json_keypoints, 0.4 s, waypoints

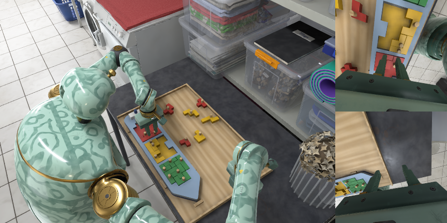R 489 -357 166, -1 0 -100, -7 -100 0, 60. L 392 85 89, 0 -1 -100, -100 -1 0, 25. Base. Camera 131 -606 1014, 30 60 -74, 85 -52 -7
{"right": {"points": [490.4, -357.2, 285.9, 491.9, -316.7, 166.0, 486.7, -396.7, 165.8]}, "left": {"points": [392.5, 86.0, 208.6, 369.7, 85.0, 88.7, 414.3, 85.6, 88.5]}, "base": [0.0, 0.0, 0.000]}

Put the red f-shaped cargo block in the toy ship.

{"right": {"points": [490.6, -356.7, 285.9, 492.0, -316.4, 166.0, 486.7, -396.4, 165.8]}, "left": {"points": [508.3, 180.2, 210.0, 484.9, 176.4, 90.1, 530.7, 182.8, 89.9]}, "base": [0.0, 0.2, 0.000]}
